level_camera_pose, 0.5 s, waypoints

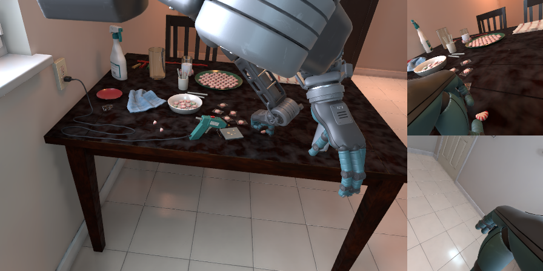R 280 366 465, 1 100 3, 36 2 -93, 96, tips 15 -12 123, 21 106 124, 4 106 125, -13 107 122. L 280 632 1025, 17 94 29, 62 13 -78, 15, tips 17 -25 106, 17 -68 107, 6 -43 74, -10 -40 66. Base. Camera 649, 3 55 84, 100 -6 0
R570592366501600503536502407096t500500500i500500500m500500500r500500500 L570658506517594529562513422015t500500500i500500500m500500500r500500500 B500500500

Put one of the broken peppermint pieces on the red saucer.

R570604366 L570659507517594529562513422015
